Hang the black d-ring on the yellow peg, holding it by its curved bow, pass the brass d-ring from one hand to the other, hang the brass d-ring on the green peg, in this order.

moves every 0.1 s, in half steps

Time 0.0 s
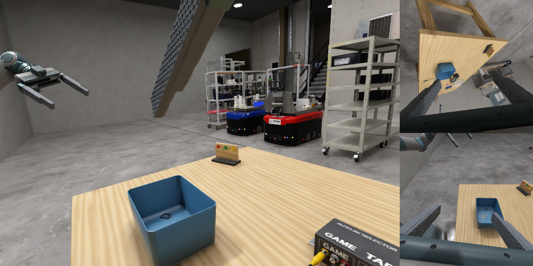C512 R470503294458557571589511544128e486527190 L383501433581554478541473587128e272514408

R499498499 L499498499
B504497500
B513491500
B524482500
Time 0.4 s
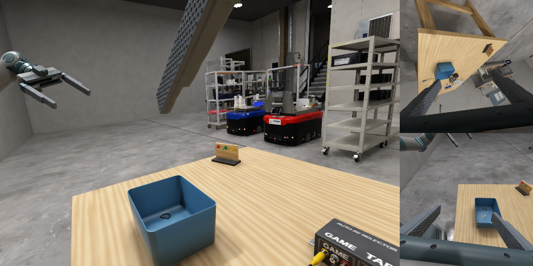C512 R473502294458557571589511544128e489527191 L386500434582554478541473587128e275514409

B535474500
B542469500
L504498496 B546466500
B545467500
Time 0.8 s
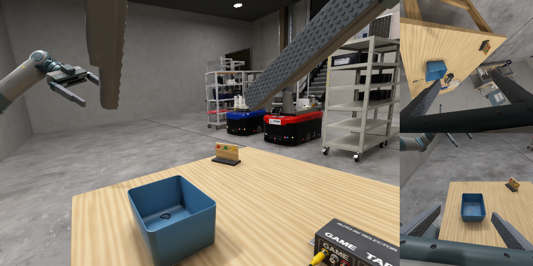C512 R498503297458557571589512544128e511527193 L411501436581554478541473587128e297515411

B541470500
R493496496 B533476500
B522483500
B510492499
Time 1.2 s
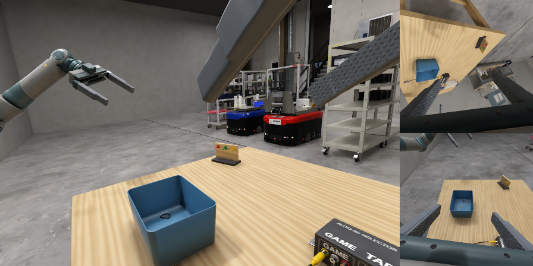C512 R514504298458557571589512544128e529527194 L426501437581555478541473587128e314514413

hold
hold
hold
hold
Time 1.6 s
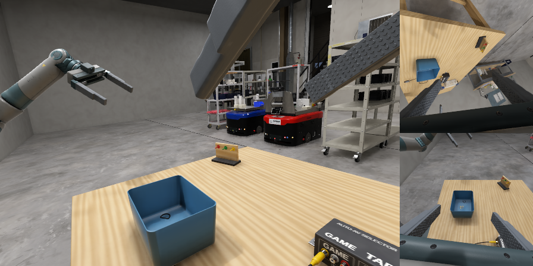C512 R513503298458557571589511544128e529527194 L425500437581554478541473587128e315514413

hold
hold
hold
hold
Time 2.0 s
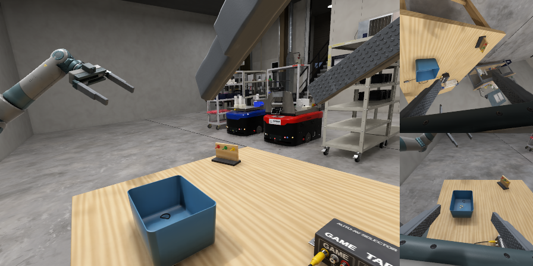C512 R513503298458557571589511544128e529527194 L426500437581554478541473587128e315514413

hold
hold
R491508508497504500500
R483518522493508499500
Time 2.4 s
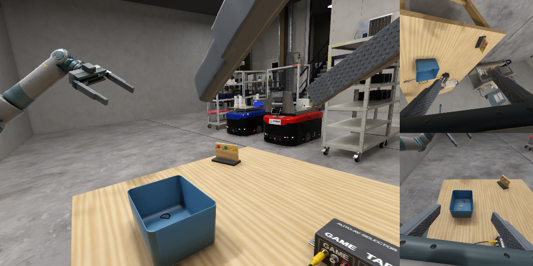C512 R513504299459558571590512543128e529527194 L426501437581554478541473587128e315514413

R468536545483516497500
R457552565476524496500
R445564579472530494500
R441568586472532494500e524500616
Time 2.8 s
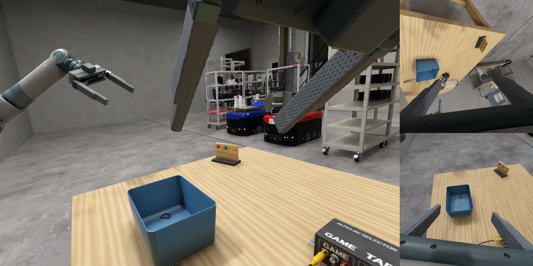C512 R505514311471569566595515527128e533526203 L426501437581554478541473587128e315514413

R438570588473534493500
R438570588473534493500
R438570588475536491500
R438568589475536491500e501484658
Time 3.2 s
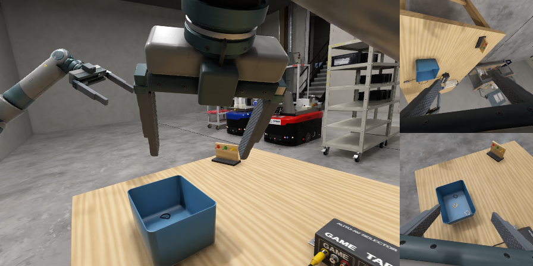C512 R494527328487581558599513503128e536527229 L426501437581554478541473587128e315514413

R438568589476538490500e497466654
R440568587477538488500e494446648
R441568583480536488500e487434644
R447564577482534490500e482424636
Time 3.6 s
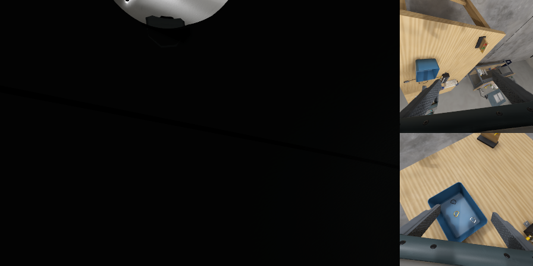C512 R485538342503588548598506482128e535519257 L426501437581554478541473587128e315514413

R458552560486528491500e482432607
R473534541490520493500e485444576
R484518518e491466540
Re497486514
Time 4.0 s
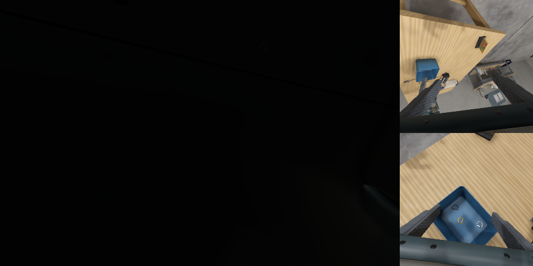C512 R479546351514591540595500468128e533508272 L426501437581554478541473587128e315514413

R499500499
hold
hold
hold
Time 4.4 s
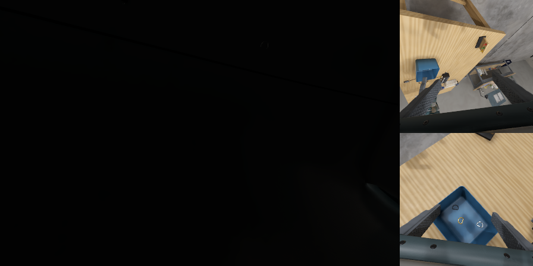C512 R479546351514591540595500468128e533508272 L426501437581554478541473587128e315515413

hold
hold
R500496494
hold
hold
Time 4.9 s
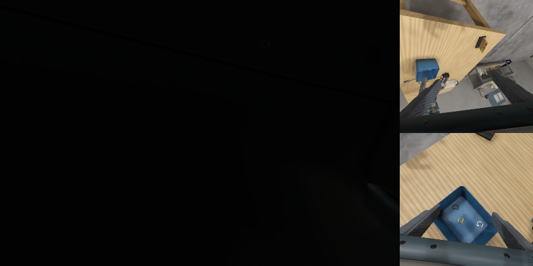C512 R479546351514591540595500468128e533508272 L426501437581554478541473587128e315515413

hold
R492508494496502501460
R483520491491502503460
R477540494487502504460
R477556500487502504460
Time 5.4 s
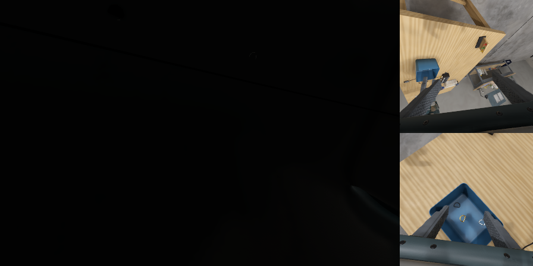C512 R477549351513592536594500467088e531509275 L426501437581554478541473587128e315515413

R487570513491502503460
R497574523496500501473
R505576528
R508570528
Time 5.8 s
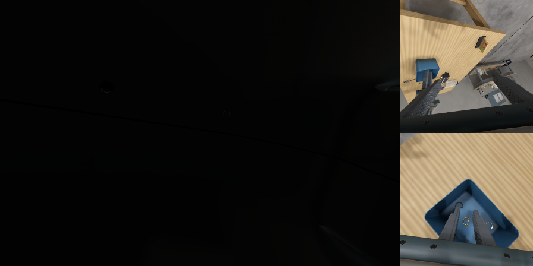C512 R475562354512594531594500466031e528517276 L426501437581554478541473587128e315514413

R507556521
R506536514
R501518507
hold
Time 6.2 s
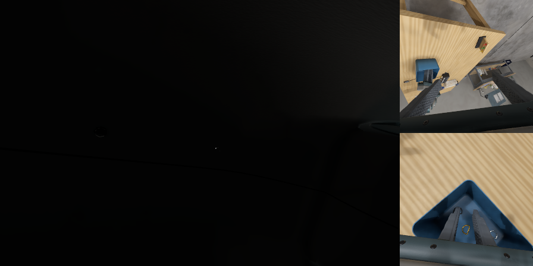C512 R477571358512594531594500467031e527522276 L426501437581554478541473587128e315514413

hold
hold
R501508504
R503518509503500500500
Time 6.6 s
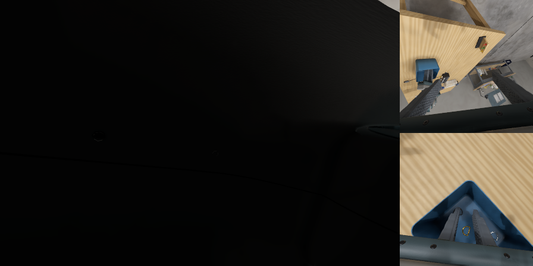C512 R477572359512594532594500467031e526522276 L426501437581554478541473587128e315514413

R503524509
R504522504
R504514493
R504506482
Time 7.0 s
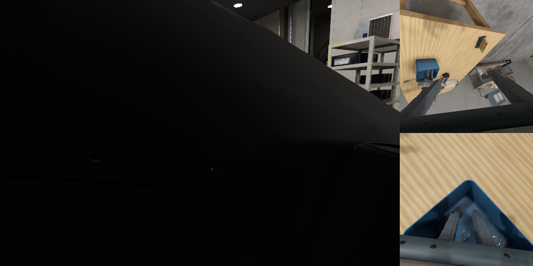C512 R477576359512594533594500467031e526524275 L426501437581554478541473587128e315515413

R506500472
R507498468
R506492472
R502486482
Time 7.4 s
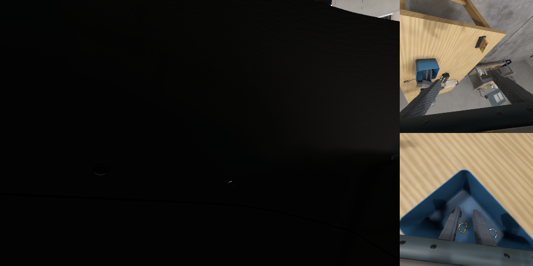C512 R478575355512594533594500467031e528525271 L426501437581554478541473587128e315515413

R492482497503500500500
R480484508504500499500
R472488514507500499500
R472494514509500497500
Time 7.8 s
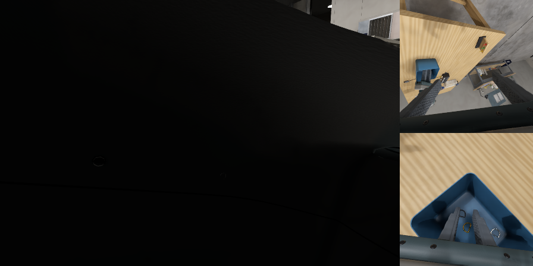C512 R475573356512593536594501467031e527525273 L426501437581554478541473587128e315515413

R480498508
hold
R499498499
hold
hold
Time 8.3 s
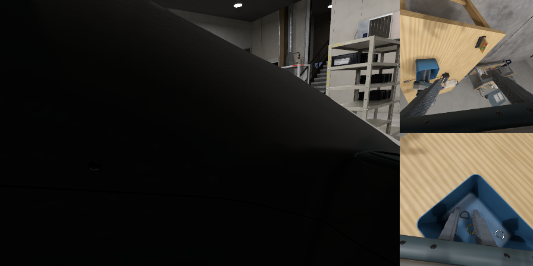C512 R473573357513592538594500467031e526526275 L426501437581554478541473587128e315515413

R501502501500506500500
R501506504499512499500
R501512507499514499500
R500514506499512499500
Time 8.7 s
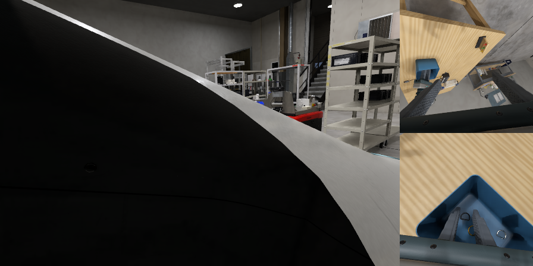C512 R473574358516592536592500461031e524527276 L426501437581554478541473587128e315515413

R503512503500510500500
R500508500
hold
hold
hold
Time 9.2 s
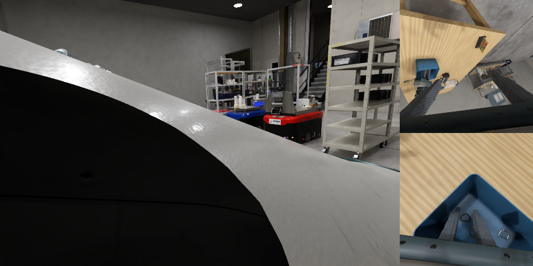C512 R474576359517592535591500458031e523528277 L426501437581554478541473587128e315514413

R500500497500498500497
hold
R500500497500500500497
hold
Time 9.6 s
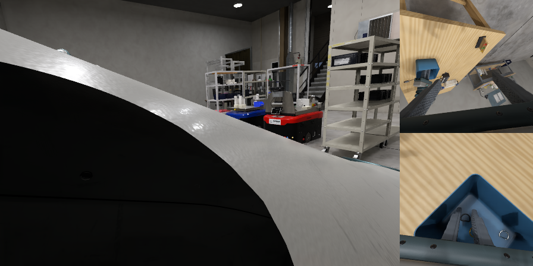C512 R473576359517592536591500458025e523528277 L426501437581554478541473587128e315515413

R500500497500500500497
hold
R500498497e501492501
R499484493500500500496
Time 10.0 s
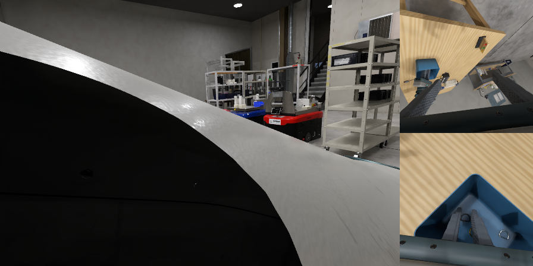C512 R473576359517592536591500458024e523528277 L426501437581554478541473587128e315514413

R499462487500500500509
R496424476
R496394470500498500500e522424514
R504386479499488496500e530392516
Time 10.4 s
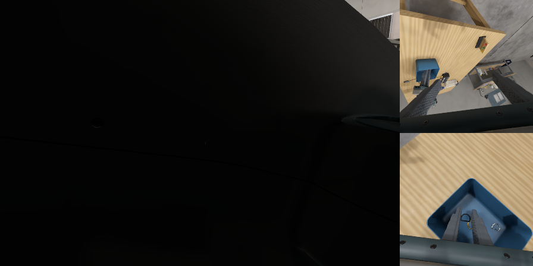C512 R473565356516592536591500458024e526521278 L426501437581554478541473587128e315514413

R517398500497474489500e530386513
R535430539496450476500
R553460574496428465500
R565482601496414456500
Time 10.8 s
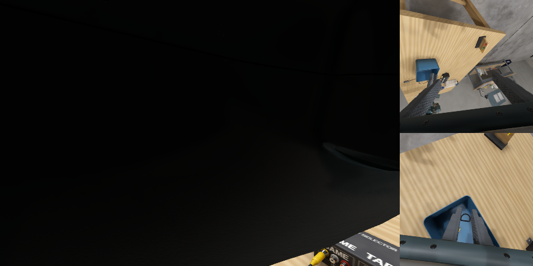C512 R480551363519590539598484491024e530503280 L426501437581554478541473587128e315515413

R571490610496410453500
R572492614495408449500
R572492614495408446500
R574494615495408443500
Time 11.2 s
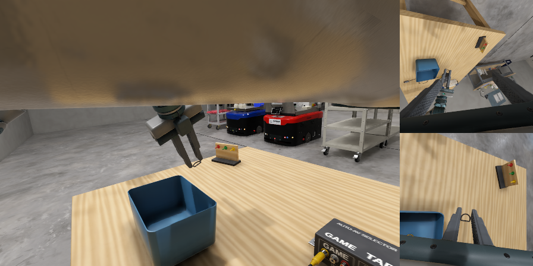C512 R493550384522586546578456545024e529493284 L426501437581554478541473587128e315515413

R572494614495410443500e483456531
R572494614494410439500
R572492614492412438500
R572494614492414435500
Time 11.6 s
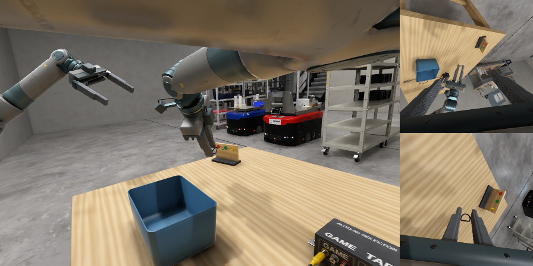C512 R506549405524581554523441578024e525485290 L426501437581554478541473587128e315514413

R572494614492416435500
R571496612491418433500
R568500607489422432500
R560514593491430436500e450522555
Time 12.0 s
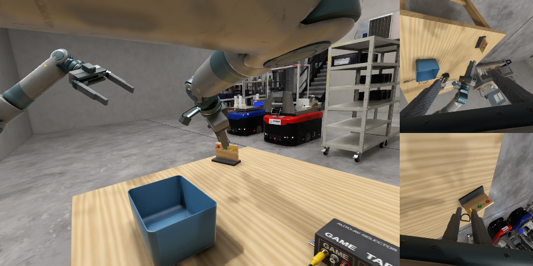C512 R519549425526575561459451577024e518482300 L426501437581554478541473587128e315514413

R549526575492440443500
R535532550493456456500
R521526530496472470500
R508514511499486484500
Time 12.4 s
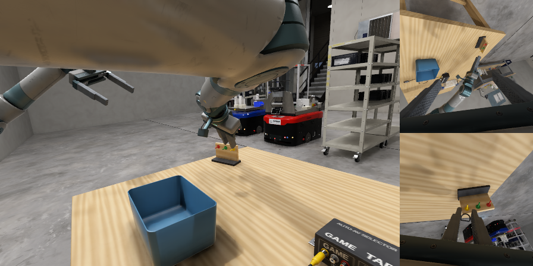C512 R525554434528571565432467565024e511487306 L426501437581554478541473587128e315514413

R501506501501494493500
hold
hold
hold
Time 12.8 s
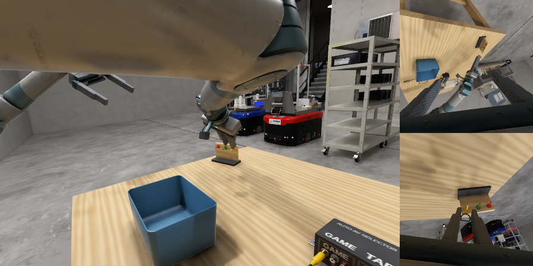C512 R525555435528570566429469563024e511488307 L426501437581554478541473587128e315514413

R494510500
R490524501500498500500
R482542504
R482550507500498500500
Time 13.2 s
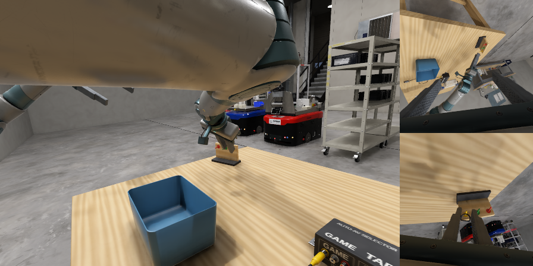C512 R523560436528570566428469563024e510490308 L426501437581554478541473587128e315514413

R489540508500498500500
R500524511
R510506516
R514500517
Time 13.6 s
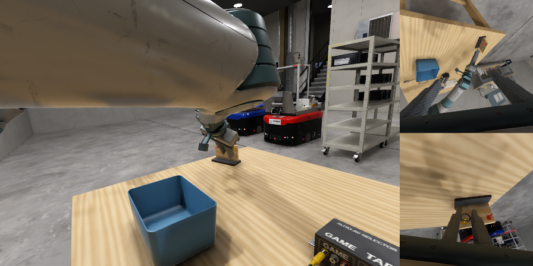C512 R523565438527570566428469562024e506495311 L426501437581554478541473587128e315514413

R517498517
R515500516
R511502509
R504504501
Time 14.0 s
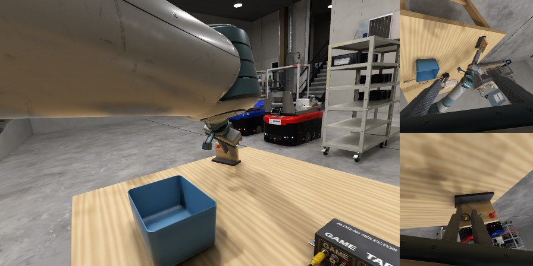C512 R526566442527570566428469562024e502497314 L426501437581554478541473587128e315514413

hold
hold
hold
hold
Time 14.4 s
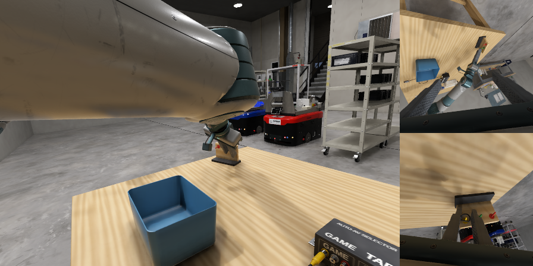C512 R526566442527570566428469562024e502498314 L426501437581554478541473587128e315514413

hold
hold
R499498493
hold
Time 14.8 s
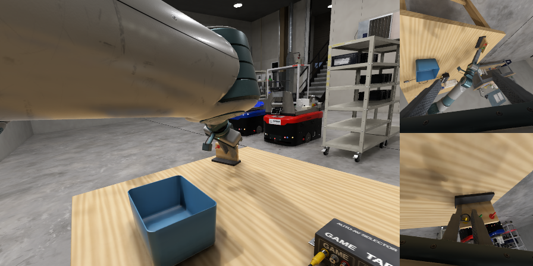C512 R526566442527570566428469562024e502498314 L426501437581554478541473587128e315514413

hold
R499496496
hold
R499496496500500500510 L500498497500500500460
R499496496500500500509 L499498496500500500460
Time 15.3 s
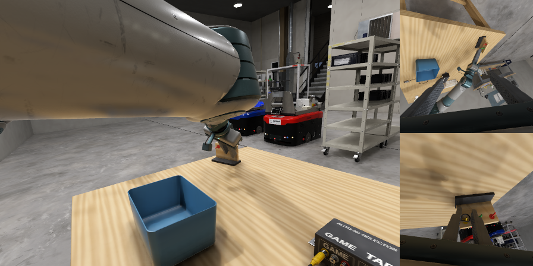C512 R526566441527570566428469562034e502498314 L426501437581554478541473587101e315514413

L499496496500500500460
L499496496500500500460
L500496497500500500460
L500498497500500500483
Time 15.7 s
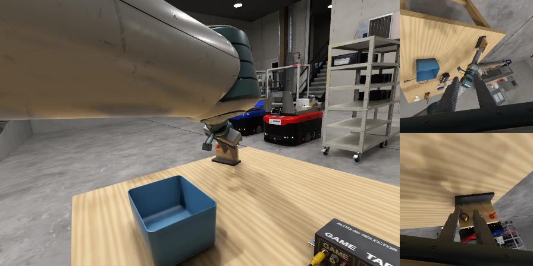C512 R526566441527570566428469562033e502498314 L426500437581554478541473587031e315514413

hold
hold
hold
R494496491
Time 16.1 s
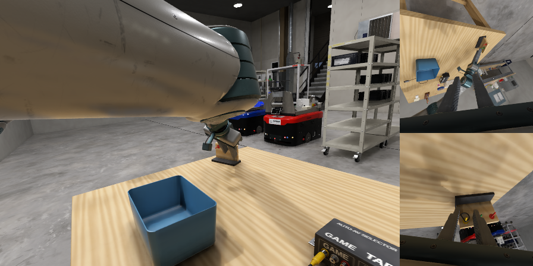C512 R526566441527570566428469562033e502498314 L426501437581554478541473587031e315514413

R489492483
R480482472
R471470459
R464450446500502506500
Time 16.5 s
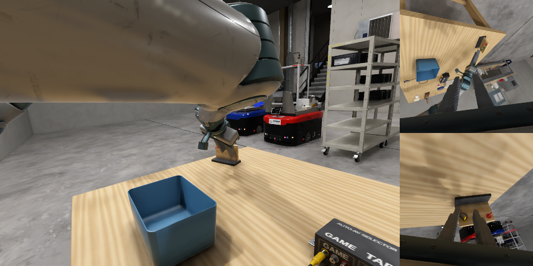C512 R522563437527570566428469562033e507494310 L426501437581554478541473587031e315514413

R457438430498506516500
R451442410495514530500
R446458388494522545500
R440476371488528556500
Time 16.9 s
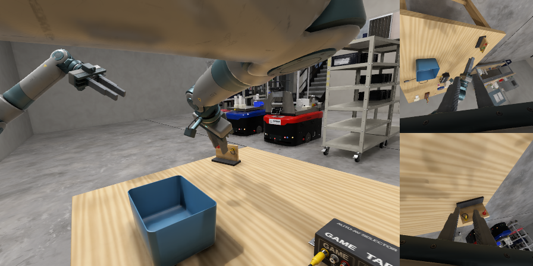C512 R515555423522574563438460568033e518485299 L426501437581554478541473587031e315514413

R438486365487532564500
R435492362482534565500
R435494359480536562500e550496423 Le504502501
R435494359475538561500
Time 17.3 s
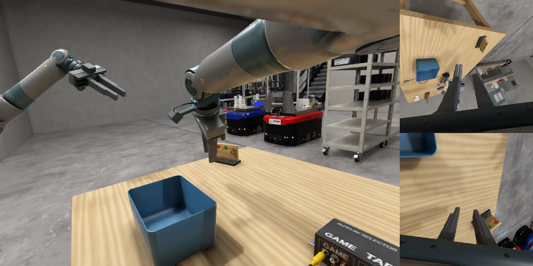C512 R502553396502585553477449583033e530483283 L426501437581554478541473587031e315514413

R435492359474540559500
R433492361470540558500
R433494361467540555500
R433494361463540553500e526504435
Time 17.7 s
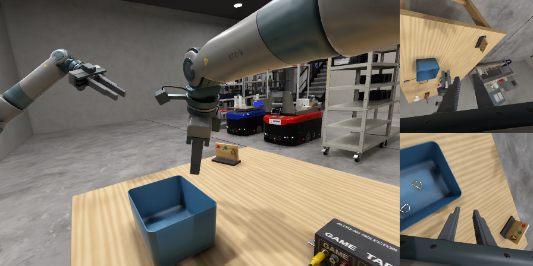C512 R492551375485590541511460591033e536483269 L426501437581554478541473587031e315514413

R435496359461542552500e525506434
R438498368461540546500e520506438
R440508379461536541500e517516446
R449534413470526529500e507532473
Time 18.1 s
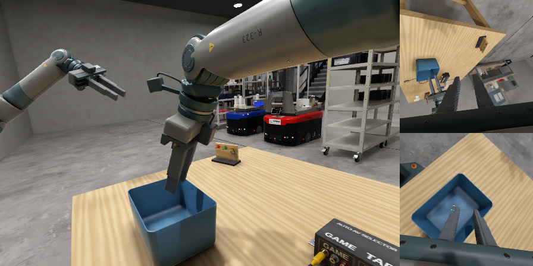C512 R479552349466591526544491589033e540484258 L426501437581554478541473587031e315514413

R458560449480516520500e501542493
R469584480489508511500
R477590497
R483574503
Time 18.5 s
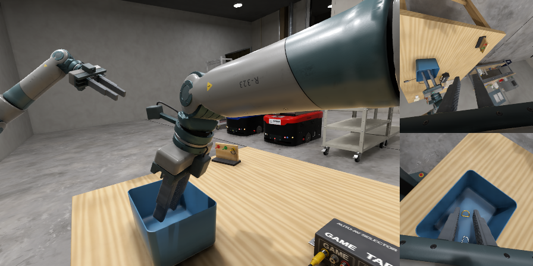C512 R474567346462590521549500587033e540492257 L426501437581554478541473587031e315514413

R489552503
R494526500
hold
hold
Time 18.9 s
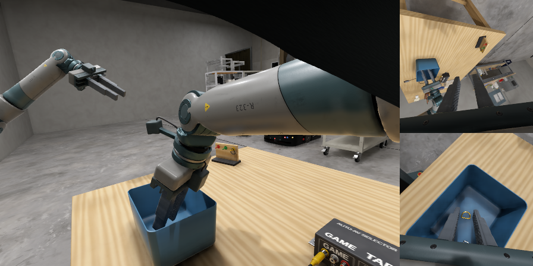C512 R473572347462590521549500587033e539497259 L426501437581554478541473587031e315514413

hold
hold
hold
R500498500 L500496494
